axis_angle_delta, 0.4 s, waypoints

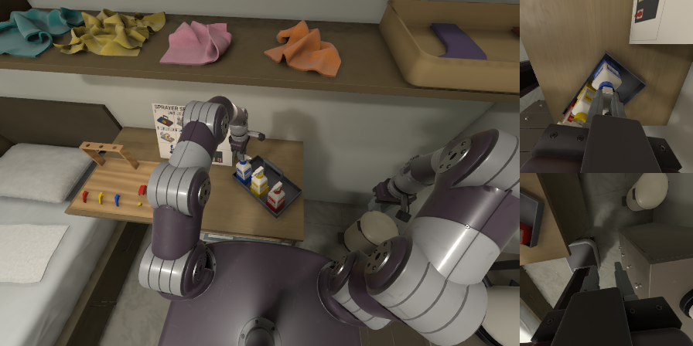R 329 -359 282, 0 0 -100, 0 -100 0, 31. L 556 150 207, 0 0 -100, 98 -21 0, 16. Base. Camera 13 7 909, 55 6 -84, 11 -99 0

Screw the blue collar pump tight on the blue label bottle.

right position: 0.0 0.0 0.0
left position: 0.0 -0.1 0.1; rotation: -0.01 0.00 -1.00 50.0; gripper: 0.0
base: 0.0 0.0 0.0
